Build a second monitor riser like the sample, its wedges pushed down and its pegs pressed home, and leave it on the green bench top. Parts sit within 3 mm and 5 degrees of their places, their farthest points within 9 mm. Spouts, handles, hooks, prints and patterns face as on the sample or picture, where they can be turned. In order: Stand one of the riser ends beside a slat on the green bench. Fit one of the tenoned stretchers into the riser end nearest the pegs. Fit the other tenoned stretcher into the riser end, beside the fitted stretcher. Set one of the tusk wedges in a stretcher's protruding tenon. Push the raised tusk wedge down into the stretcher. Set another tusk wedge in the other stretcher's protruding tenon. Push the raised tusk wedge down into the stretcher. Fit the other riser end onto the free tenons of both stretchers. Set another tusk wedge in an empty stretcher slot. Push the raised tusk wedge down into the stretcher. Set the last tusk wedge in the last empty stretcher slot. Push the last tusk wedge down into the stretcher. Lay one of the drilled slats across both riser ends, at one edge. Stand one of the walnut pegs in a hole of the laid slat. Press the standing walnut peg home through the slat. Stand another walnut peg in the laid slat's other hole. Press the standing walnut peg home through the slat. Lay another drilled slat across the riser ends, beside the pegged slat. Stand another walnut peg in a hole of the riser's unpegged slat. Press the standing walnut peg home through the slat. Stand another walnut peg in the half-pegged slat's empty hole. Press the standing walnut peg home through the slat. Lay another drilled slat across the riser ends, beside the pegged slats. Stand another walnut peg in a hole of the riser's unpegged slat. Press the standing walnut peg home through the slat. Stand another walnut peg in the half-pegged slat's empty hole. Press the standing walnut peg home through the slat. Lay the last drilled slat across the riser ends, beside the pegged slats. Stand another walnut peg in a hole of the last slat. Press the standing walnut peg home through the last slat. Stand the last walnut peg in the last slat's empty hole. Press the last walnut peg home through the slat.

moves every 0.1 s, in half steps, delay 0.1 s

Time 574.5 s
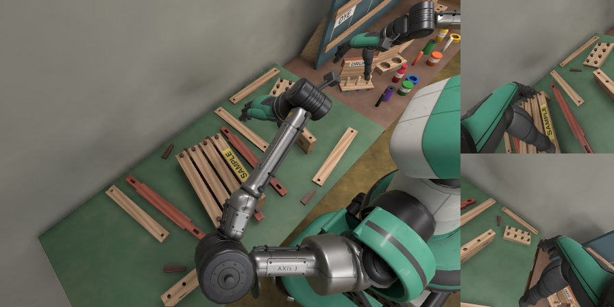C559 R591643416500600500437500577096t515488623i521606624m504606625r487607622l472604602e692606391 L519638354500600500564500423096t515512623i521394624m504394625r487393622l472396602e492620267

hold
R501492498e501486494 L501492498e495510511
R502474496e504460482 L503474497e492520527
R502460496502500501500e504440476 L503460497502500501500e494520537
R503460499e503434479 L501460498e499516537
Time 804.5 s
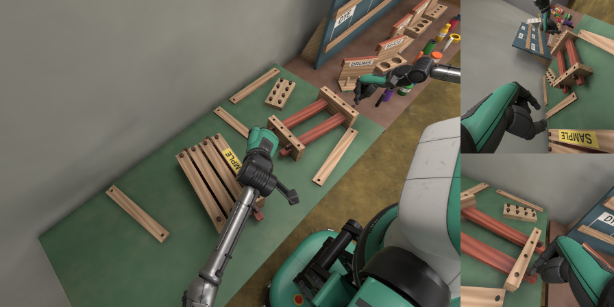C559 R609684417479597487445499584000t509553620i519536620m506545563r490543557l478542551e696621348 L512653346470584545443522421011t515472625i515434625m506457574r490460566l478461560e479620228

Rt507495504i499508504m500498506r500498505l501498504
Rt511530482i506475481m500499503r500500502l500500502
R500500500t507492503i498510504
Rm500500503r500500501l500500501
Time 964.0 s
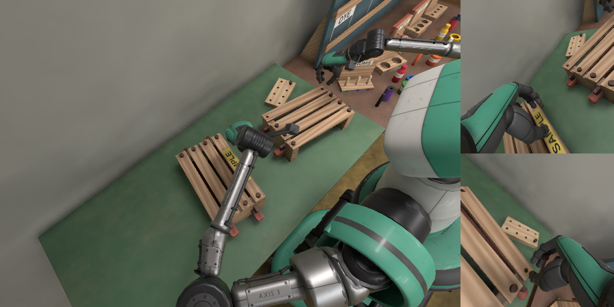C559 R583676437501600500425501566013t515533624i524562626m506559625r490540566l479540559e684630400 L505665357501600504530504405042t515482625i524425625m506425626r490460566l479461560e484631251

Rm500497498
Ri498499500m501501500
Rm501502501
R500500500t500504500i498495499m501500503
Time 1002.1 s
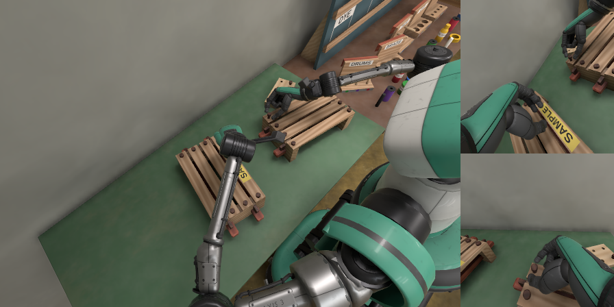C559 R528679403447578466447501585013t515527624i515567625m506543574r490540566l479540558e651644416 L499664355501600503522503403024t515473625i524434625m506434626r490460566l479461560e486632245

R507456514503496497500t500501500 L559508594497502501500t500496500i500505500r499500500
R518472539510486491500 L559510594t500499500i500501500m500501500r500500501
R530496566519476487500 L559510594t500493498i499504499m500503498r500500499l500500499
R535510579522472486500 L558510596500502500500t500498500i500501500m500501500r501500500l500499500
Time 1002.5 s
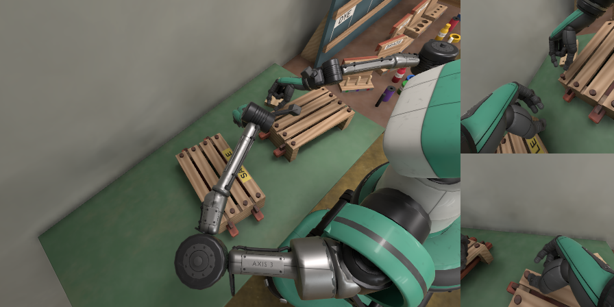C559 R531674409453582467441499581013t515527624i515566625m506544574r490540566l478539559e653641416 L512667376500600501521501402017t515470624i524437625m506437625r490460566l479461560e481632271

R536514582522472486500 L558510596497502501500t500497499i500503499m500503499r500500499e523494611
R535514579523472484500 L557512593497502501500t501494498i500504499m500504499r500499498l500500498e530492603
R536514577523472484500 L552516585t500501500i500499500m500499500r500500501l500501500e534500590
R536514577523472484500 L535532555r500500501
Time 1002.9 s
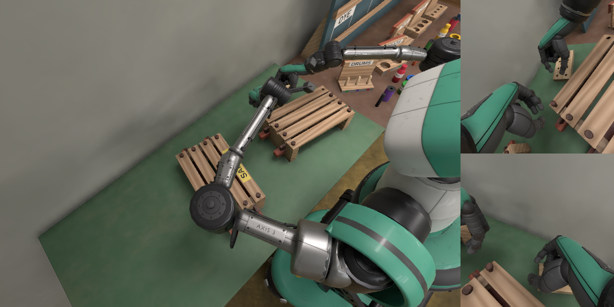C559 R539677427470591473425495566013t515528624i515566625m506544574r490540566l478539559e657638415 L524670396500600499519499402008t516464623i524441624m506441624r490460565l479461558e486632296

R533514578523472484500 L515542526
R532512576524472485500 L501530507t500502501
R535512575524472485500 Lt500501501
R536514575523472484500
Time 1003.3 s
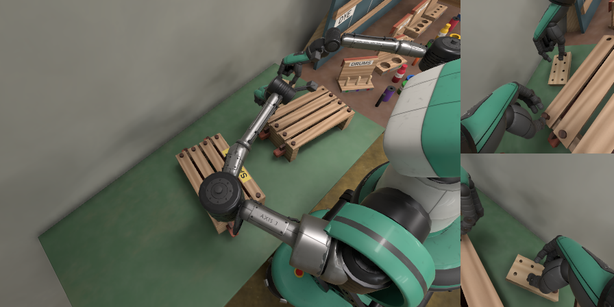C559 R547680444486598484412495548013t515528624i515566625m506544574r490540566l478539559e657637415 L528676402500600499520499402015t515468624i524438625m506438625r490460566l479462559e490635304

R536516575523472484500
R531514569522474486500 L500500500
R525510557516480488500 L500500500
R515506531510488493500
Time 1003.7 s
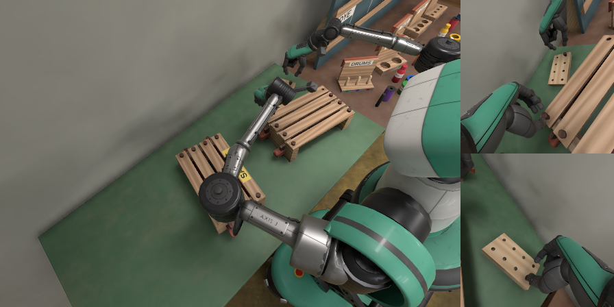C559 R554683458497600496405499531013t515528624i515566625m506544574r490540566l478539559e654638416 L528676402500600500519500402015t515468625i524438625m506438625r490460566l479462559e490635303

hold
R502500501
R500498500
Lt500497500i500502500m500502500
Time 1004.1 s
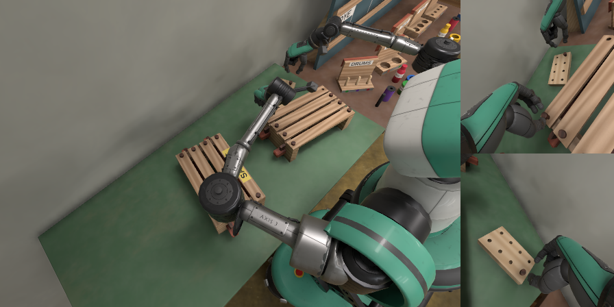C559 R556684463500600500403500526013t515528624i515566625m506544574r490540566l478539559e653638416 L528676402500600500520500402015t515468625i524438625m506438625r490460566l479462559e490635303

L500500500498500499500t500494500i500504500m500504500
hold
L500502500t500495500i500504500m500504500
Lt500495500i500504500m500504500
L501504498t500495500i500504500m500504500
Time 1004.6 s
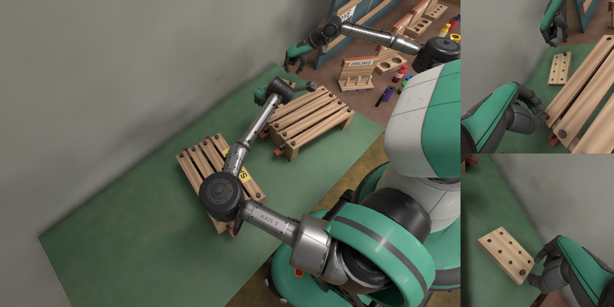C559 R556684463500600500403500526013t515528624i515566625m506544574r490540566l478539559e653638416 L528676402501600499520499402005t515463625i524442625m506442625r490460566l479462559e490635304

L501506498t500495500i500505500m500504500
L500510500i500505500m500504500
L500512500t500495498i499502499m500501499
L500516500t501482493i498507497m500507497r500500498l500499498
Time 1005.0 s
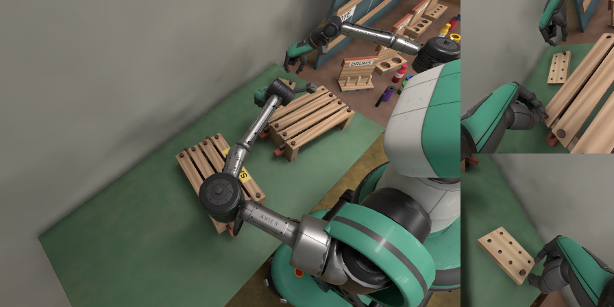C559 R556684463500600500403500526013t515528624i515566625m506544574r490540566l478539559e653638416 L528678402501600499519499402000t515458625i524447625m506446625r490460566l479462559e490636303

L501522498t504468483i496514493m499513492r500500497l501500497
L500524500t505464480i496517492m499516491l501499497
L500526500t504470484i497515493m499513493r500500497l501499497
L497526501t503476488i498512494m500509495r500500497
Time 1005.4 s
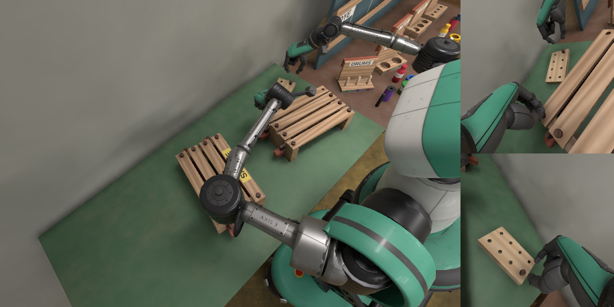C559 R556684463500600500403500526013t515528624i515566625m506544574r490540566l478539559e653638416 L528681402501600499519499402000t515454623i523447625m506450623r490460563l479461557e490638303

L497524501t502484492i497509496m501505497l500500498
Lt500499500i497501500m501498501r500499498l500499499
Lt499506503i498500501m500494504
Lt499508504i499500501m501493505r500499501l500500501
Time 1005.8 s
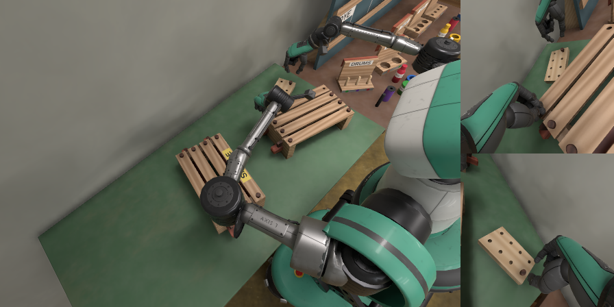C559 R556684462500600500403500526013t515528624i515566625m506544574r490540566l478539559e653638416 L528684402501600500519500402000t516441619i524450625m505457619r490459560l479459554e490639303

Li499501500l500501502
Lr500500502
Rt500496501i500506501m500500504 L498514499m501493504
Rt500484502i501517502m499504521 Lt499508503i499501500m500492504l501500501
Rt500470501i504530501m498526543 Lt498508502i500501500
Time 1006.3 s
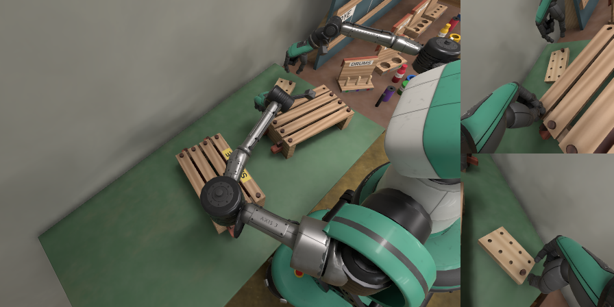C559 R556684462500600500403500526016t515526625i515570626m506543577r490540566l478539559e653638416 L528683402500600500519500402000t516442619i524449625m505457620r490459562l478460556e490639303

Rt500466498i508531498m497549545 Lm500492504r500500501
Rt500475496i506522496m501551528 Lt498508502
Ri505510497m502539508 Li501500500m500491504
Rm502520500 Lt497508502
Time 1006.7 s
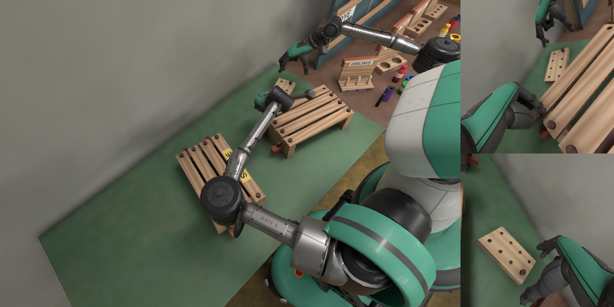C559 R556684463500600500403500526091t515491624i522601626m505592626r490540566l478539559e653638416 L528684402501600500519500402000t516443618i525450625m505457619r490459563l479460557e490639303

hold
Lt497506501m499492504
Lt496505501r500500499
R502504501t500509502i500499500m500496500e502492501 L499508497t496504500i501499500
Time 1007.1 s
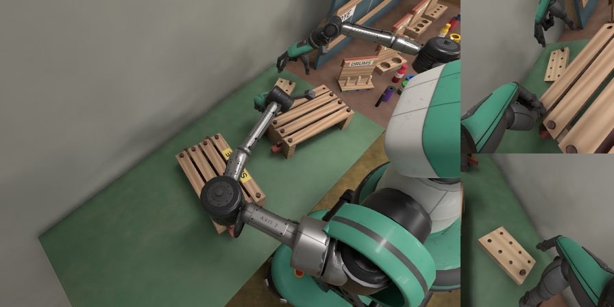C559 R556684463500600500403500526096t515488623i524602626m506606625r490540566l478539559e653638416 L528684402501600500519500402000t516444617i525451625m505457618r490459563l479460557e490639303

R504516500t500515502i500493500m500490500 L499500497t496508502i502497501m499490506r500500497l500500498
R507526499t500516501i500491499m500488500 L499490497t496510503i502496502m499489507
R512532499501498498500t500512500i500494499m501488500 L500482500t495510503e498484499
R510528498t500510500i500493499m501488500 L500474500i502496501m499489506
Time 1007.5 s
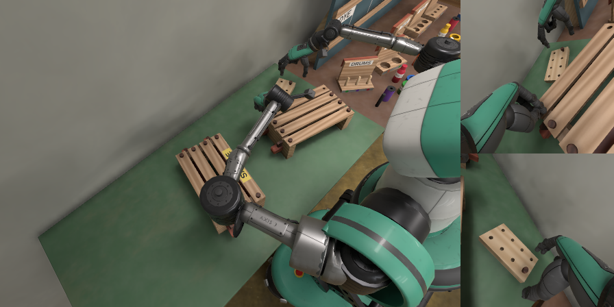C559 R558688463500600500403500526076t515503625i523593626m506595625r490540566l478539559e654638416 L528683402501600499520499402000t516445616i527449626m505457618r491459560l479460555e490639303

R505516498t500512500i500489500m500488500 L500466500t495516504i502492501m499484506r499500502l500500501
Rt500513500i500489500m500488500 L500460500t494526504i503485502m498478506r499499503l500500504
Rt500511500i500488500m500488500 L500458500t494531504i502481503m498476506r500500504l500501504
Rt500509500i500488500m500488500 L500464500i501485502m499482503l500501504
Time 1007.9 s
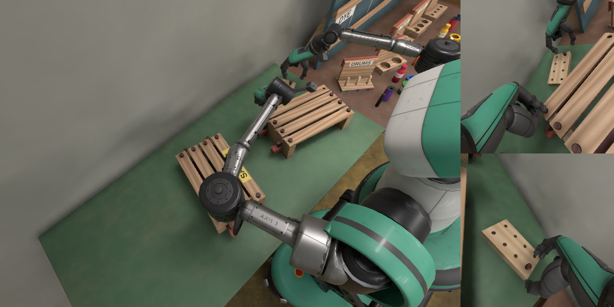C559 R559691463501600500403501525049t515517625i523581625m506580625r490540566l478539559e654639416 L528676402500600499520499402004t512461619i528442628m503441623r490459563l479460557e490635304

Rt500509500i500488500m500488500 L501480498t500510501i499490500m501491501r500500502l500500502
Rt500500499i500499500m500499500 Lt501503502i499493500m501496501r500500502
Rt501506498i500497499m500497499r500500498l501500499 L500500500t502500502i499494499m502500500
Rt500502500i500496500m500497500r499500500l501500500 Lt502499502i499494499r500501501
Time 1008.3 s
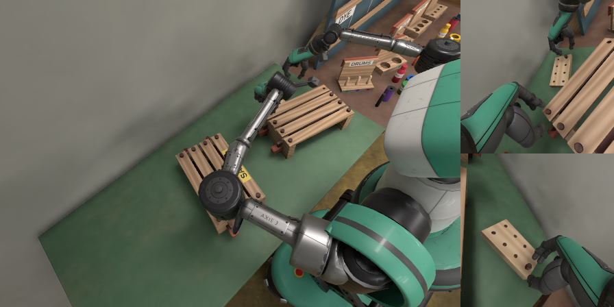C559 R559691463501600500403501525032t515524624i523572626m506571625r490540566l478539559e654639416 L528672402500600499520499402031t511477621i526433629m504429625r490459566l478461560e490633304

Rt500501500i500497500m500498500r499500500 Lt502499501i499495498
Rt500503500i500497500m500497500r500501498l500500499 Li499498498m501501500
Rt500501500i500498500r500500501l500500501 Lt502500501i499501498
Rt500502500r501500500l500500501 Li499502499
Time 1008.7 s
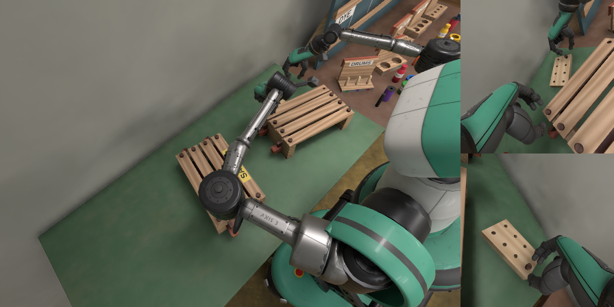C559 R559691463501600500403501525025t515527624i523568625m506567625r490540565l479539559e654639416 L528672402500600499520499402032t513476623i525428627m505430625r490460566l478461560e490633304

Rt500498500i501500500m500500501r500500501
Rt500501500i500499500m500499500
Rt500498500m500500501 Lt501499501i499501499
Rt500501500m500498499
R500502500t500500501m500501500
R494514499
R488528501m500501500
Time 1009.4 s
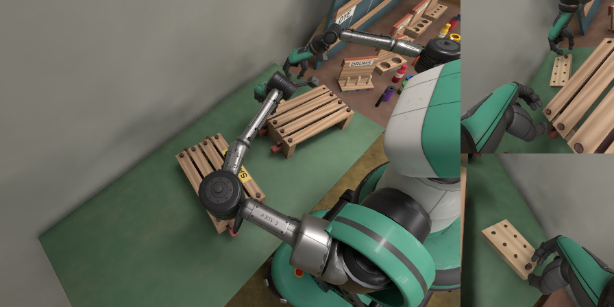C559 R558691463501600500403501525023t515527624i523566625m506566625r490540566l479539560e654639416 L528672402500600499520499402030t515476624i524431625m506430625r490460566l478461560e490633304

R491532500
R496528500t500505500i500496500m500496500
R498518499501500503500t500506500i500495500m500495500
R500510500t500506500i500495500m500495500
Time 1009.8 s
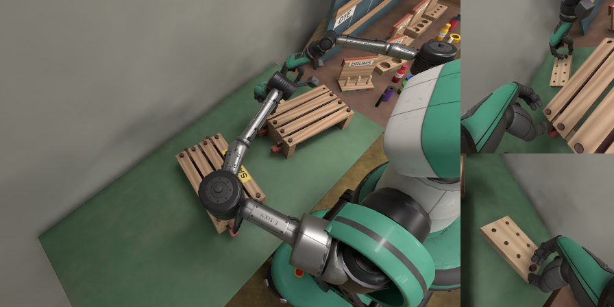C559 R556698463501600500403501525020t515530625i523564625m506564625r490540566l479539560e652641416 L528672402501600499520499402030t515475624i524431625m506430625r490460566l478461560e490633304

Rt500506500i500495500m500495500
Rt500506500i500495500m500495500
Rt500506500i500495500m500495500
Rt500503498i500499499m500499499
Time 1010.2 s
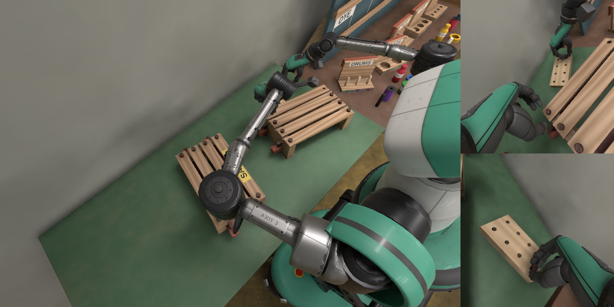C559 R557698463500600500403500525009t515535625i524558626m506559626r490540566l479539560e652642416 L528672402500600499520499402030t515475624i524431625m506430625r490460566l478461560e490633304

Rt500508497i499498499m500498498r500500499l500500499
Rt501512495i499496498m500496497r500500497l501500497
R500498500i499495498
R500488500t501510497i499494498r500500497l501501497
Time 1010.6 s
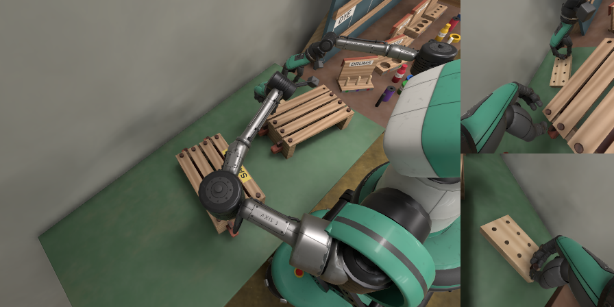C559 R557698463500600500403500525007t515537624i524559626m507559625r490540564l479539558e652642416 L528672402501600499520499402030t515475624i524431625m506430625r490460566l478461560e490633304

R500476500r500500497l501500497
R501472498
R502470496t501509497r500500497l500500498
R508460493
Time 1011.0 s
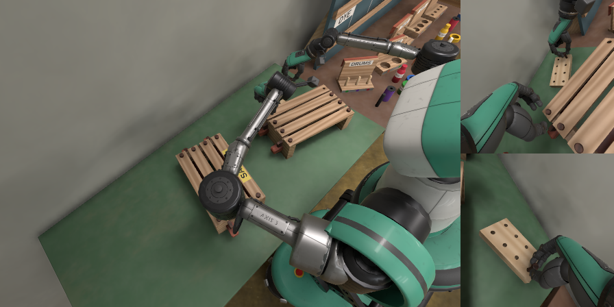C559 R557694463500600501403500525007t515537624i524558625m507559625r490540561l479539555e653641416 L528672402501600499520499402030t515475624i524431625m506430625r490460566l478461560e490633304

R521450483r500501497l500500498
R544446461
R566448440r500501498l500501498
R574448432
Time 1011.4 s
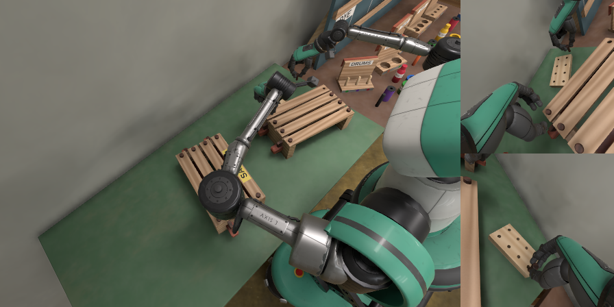C559 R563684457500600501403500525007t515537624i524558625m507559625r490541558l479540553e660637414 L528672402501600499519499402030t515475624i524431625m506430625r490460566l478461560e490633304

R575450431
R575452431r500501499l500501499
R567462438498500499500
R547494458
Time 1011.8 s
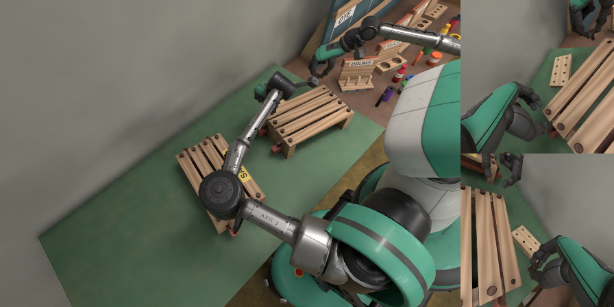C559 R579673442500600501403499525007t515537624i524558625m507559625r490542557l478541551e678631405 L528672402501600499519499402030t515475624i524431625m506430625r490460566l478461560e490633304

R526522477i499494498r499502499
R509520489
hold
R500500500
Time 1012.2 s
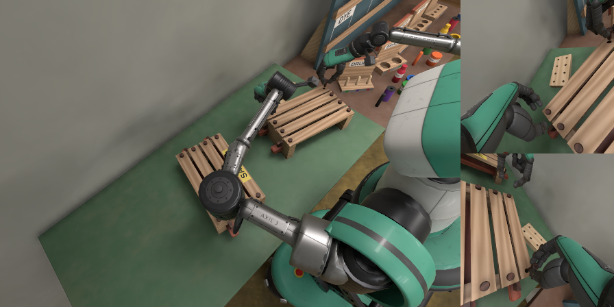C559 R584675437500600501403500525007t515537624i524558625m507559625r490543556l478541551e685629399 L528672402501600499520499402030t515475624i524431625m506430625r490460566l478461560e490633304

hold
R500500500497500501500
R502506501495500506500
R505512502494500508500
R505514502
